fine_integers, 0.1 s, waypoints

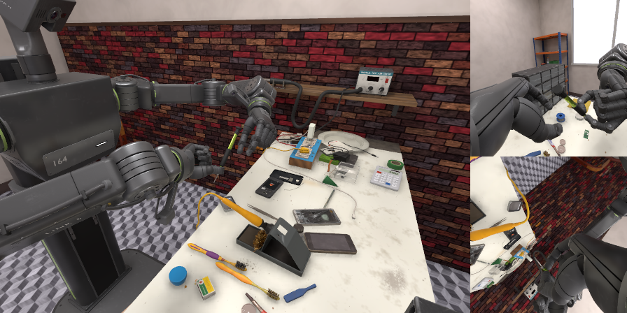R 536 56 292, 62 75 -25, -78 56 -27, 0, tips 15 29 91, 17 44 91, 5 38 52, -8 36 47, -18 35 43. L 566 110 318, -17 -68 -71, -79 52 -32, 15, tips 13 -20 104, 13 -59 105, 5 -36 62, -8 -34 56, -18 -32 50. Camera 762 -319 558, -40 78 -48, 89 46 0
53586,5583,29248,-10132,15423,4189,0,1485,2898,9110,1719,4421,9100,545,3765,5247,-849,3577,4699,-1823,3537,4283,56602,11041,31849,10588,-23057,8185,1518,1274,-1980,10422,1287,-5886,10540,529,-3631,6223,-847,-3371,5558,-1751,-3236,5010

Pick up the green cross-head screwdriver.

53678,6058,29686,-10339,15101,4282,68,1451,3489,8814,1727,3909,8781,544,3771,5246,-796,3445,4797,-1764,3458,4268,56614,10982,31828,10517,-23070,8319,1495,1287,-1977,10424,1231,-5917,10491,573,-3637,6201,-854,-3378,5595,-1720,-3236,5007
